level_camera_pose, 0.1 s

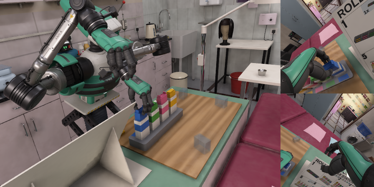R -70 188 581, 1 100 -1, 79 -1 -61, 38, tips 15 20 125, 24 73 125, 6 73 126, -10 41 66, -21 39 59. L -31 384 707, 1 100 -2, -81 1 58, 21, tips 16 -29 124, 23 -65 125, 6 -65 124, -11 -43 56, -22 -42 51. Base. Camera 546, -3 40 91, 100 9 0
R482547395501600499579499439038t500500500i500500500m500500500r500500500l500500500 L492596427501600498419501558021t500500500i500500500m500500500r500500500l500500500 B500500500

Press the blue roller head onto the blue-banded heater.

Rl500499501 L492596427501600498419501559021t500501500i500499500m500499500l501501501
